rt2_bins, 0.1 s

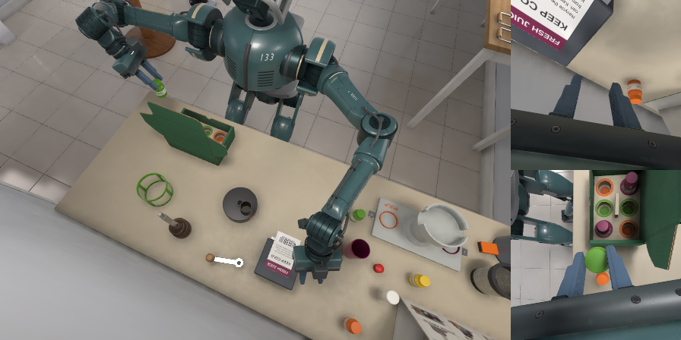R 309 -256 1013, -11 48 -87, 98 20 0, 28. L 662 423 903, 43 21 -88, -43 90 0, 38. Base. Camera 723 274 1612, -38 -15 -91, -40 92 1

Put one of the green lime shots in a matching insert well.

0 128 128 128 128 128 128 199 136 134 127 127 128 129 167 128 128 128
